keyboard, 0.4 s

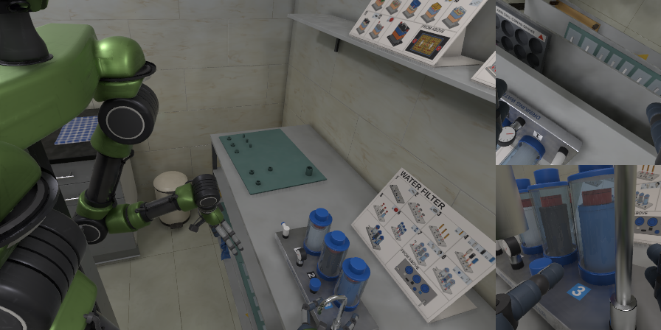R 250 787 476, 52 5 85, 85 3 -52, 77, tips 0 -23 146, 12 72 147, -12 72 147. L -45 778 698, 41 90 -16, -52 37 77, 126, tips 0 75 145, 12 -74 147, -12 -74 147. Base. Camera 883, 2 56 83, 100 -4 0

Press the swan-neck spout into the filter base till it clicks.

R> a16 r5 s19
